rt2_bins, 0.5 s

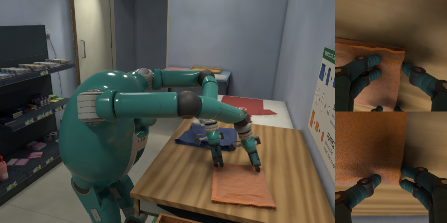R 634 75 881, 40 8 -91, -15 99 3, 28, tips 0 -23 145, 12 22 147, -12 21 146. L 473 53 881, 28 -12 -95, -14 98 -16, 29, tips 0 24 145, 12 -22 147, -12 -21 147. Base. Camera 544 -1020 1476, -26 91 -33, 96 29 3

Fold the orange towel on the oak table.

0 128 122 128 131 129 130 231 128 133 128 128 123 128 128 122 128 128 123 128 113 126 128 229 128 123 128 128 134 128 128 134 128 128 128 128
